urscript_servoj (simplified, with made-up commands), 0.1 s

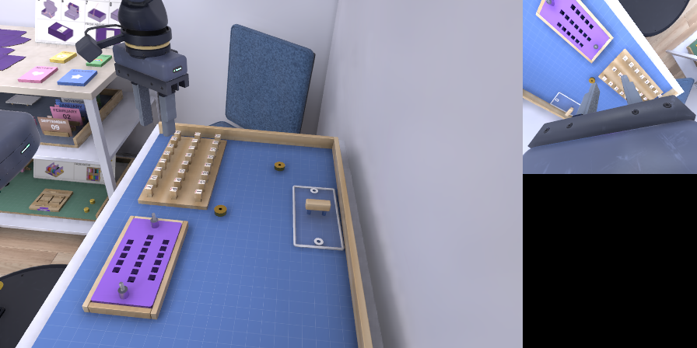R joints -2 29 90 0 61 -59, 487 19 210, -1 0 -100, -87 49 1, 43. Torso joints 538. Base. Camera 689 -509 518, -4 80 -60, 100 8 5
servoj([-0.0424, 0.5106, 1.5750, 0.0022, 1.0676, -1.0221])
rq_move(156)
set_torso([0.538])
set_base([0.000, 0.000, 0.0000])

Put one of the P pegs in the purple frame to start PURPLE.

servoj([-0.0728, 0.5793, 1.5928, -0.0008, 0.9732, -1.2607])
rq_move(207)
set_base([0.000, 0.000, 0.0002])
